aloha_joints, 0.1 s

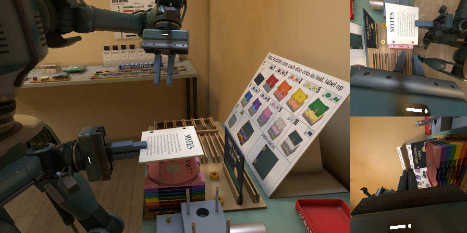R joints 33 30 -98 117 114 73 5, 380 7 145, 93 37 5, 6 -2 -100, 3. L joints 70 58 -61 121 99 -82 -20, 387 148 258, 1 -45 -89, -99 -15 6, 18. Torso joints 405. Base. Camera 603 -435 421, -28 88 -39, 96 29 -5
[1.216, 1.007, -1.067, 2.110, 1.725, -1.426, -0.341, 0.16, 0.579, 0.522, -1.709, 2.040, 1.998, 1.276, 0.091, 0.03, 0.405, 0.000, 0.000, 0.000]

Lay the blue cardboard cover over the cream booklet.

[1.289, 0.912, -1.131, 2.103, 1.620, -1.535, -0.157, 0.16, 0.559, 0.493, -1.698, 1.971, 2.018, 1.261, 0.151, 0.00, 0.404, 0.000, 0.000, 0.000]
